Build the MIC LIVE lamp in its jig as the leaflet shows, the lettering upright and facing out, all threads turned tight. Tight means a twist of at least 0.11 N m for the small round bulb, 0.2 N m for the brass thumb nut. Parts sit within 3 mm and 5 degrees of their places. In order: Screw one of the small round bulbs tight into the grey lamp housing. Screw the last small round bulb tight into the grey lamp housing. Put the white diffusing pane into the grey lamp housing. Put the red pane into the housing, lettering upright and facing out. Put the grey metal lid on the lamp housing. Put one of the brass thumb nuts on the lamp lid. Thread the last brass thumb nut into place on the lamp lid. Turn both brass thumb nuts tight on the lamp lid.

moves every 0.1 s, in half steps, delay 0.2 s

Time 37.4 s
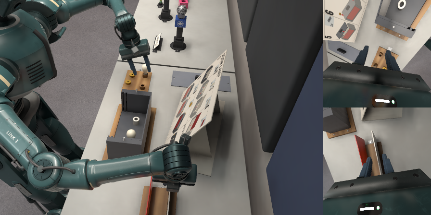C542 R519694380503594535600500490030e444659362 L492692515530595496406528481048e447644586

L505506580483408510500e457496533
L503510580484410516500
L502518578484408524500
L500524576485410526500
L498538573489430525500
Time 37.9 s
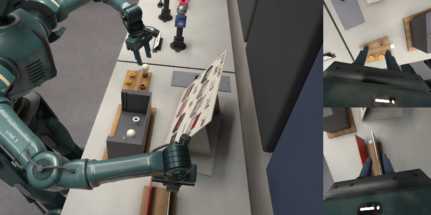C542 R518694380503594535600500490030e444658362 L493694537518598503454511412048e436644594

L499554568492452523500
L502574554498474514500
L502586538
L502576520
L501560508500502500500
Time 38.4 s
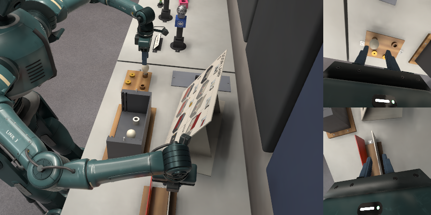C542 R519694380503594535600500490030e444658362 L493711553501600500491500400048e431648596

L502540500
L500526500
L500512500
hold
hold
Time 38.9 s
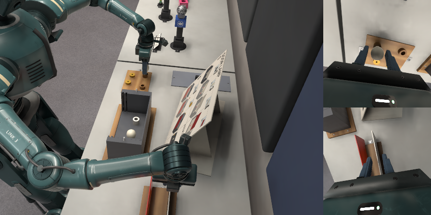C542 R519694380503594535600500490030e444658362 L493721554500600500490500400048e432650596

L502500498
L502500498500500500482
L502500498
hold
hold
hold
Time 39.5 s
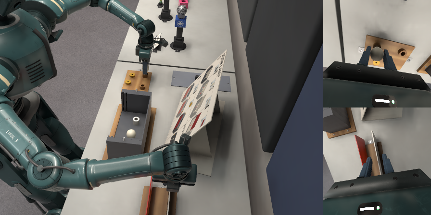C542 R519694380503594535600500490030e444658362 L493721554500600500490500400034e432651595

hold
L500468500500498500495
L500434500500494498500e494478505
L500408498501480494500e491468507
L501394492503464488500e487474507
L504388479501454476500
